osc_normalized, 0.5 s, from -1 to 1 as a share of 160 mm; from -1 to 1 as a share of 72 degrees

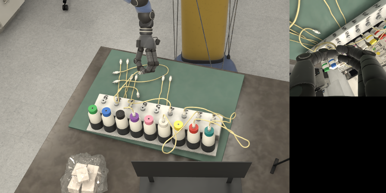R 855 -280 184, 64 -2 -77, 55 71 44, 0, tips 0 -13 159, 15 5 159, -15 11 161. Base. Camera 2120 -38 1548, -63 -13 -77, -10 99 -8

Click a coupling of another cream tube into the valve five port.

[0.134, 0.093, 0.006, 0.310, -0.154, -0.286, 1.00, 0.000, 0.000, 0.000, 0.000, 0.000, 0.000, 0.000, 0.000, 0.000, 0.000, 0.000, 0.000]
